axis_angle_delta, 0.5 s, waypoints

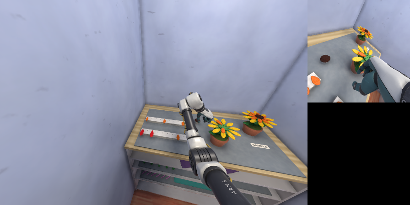R 566 -447 188, 9 -2 -100, -15 -99 1, 15, tips 15 26 124, 16 67 125, 7 44 74, -10 41 66, -21 39 59. Base. Head -10 31. Camera 88 -19 678, 84 -15 -53, -17 -99 0

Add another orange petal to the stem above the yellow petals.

position: -2.2 7.5 -8.7; rotation: 0.04 -0.07 -1.00 10.8; gripper: 1.4; thumb: 0.0 0.0 0.0; index: 0.0 0.0 0.0; middle: 0.0 0.0 0.0; ring: 0.0 0.0 -0.1; little: 0.0 0.0 0.0
base: 0.0 0.0 0.0
head: 0.1 0.0
